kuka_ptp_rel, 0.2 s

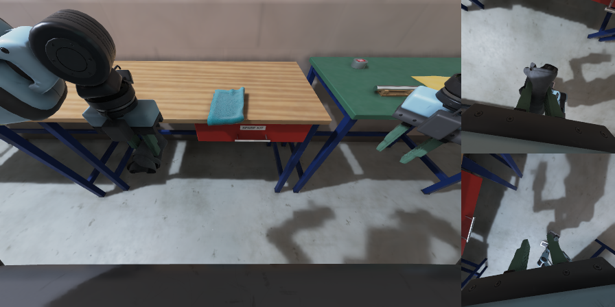R joints 123 72 -72 119 101 -107 -84, 418 -361 994, 0 1 -100, -74 -67 -1, 35. L joints 129 47 -84 118 101 -98 71, 440 195 974, 1 -1 -100, -1 -100 1, 23. Torso joints 360. Base. Head 0 52. Camera 206 0 1255, 62 0 -78, 0 -100 0

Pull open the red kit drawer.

R: PTP_REL {A1 -0.95, A2 -0.36, A3 -0.05, A4 0.82, A5 -1.42, A6 2.52, A7 1.73}
L: GRIP(13.4)
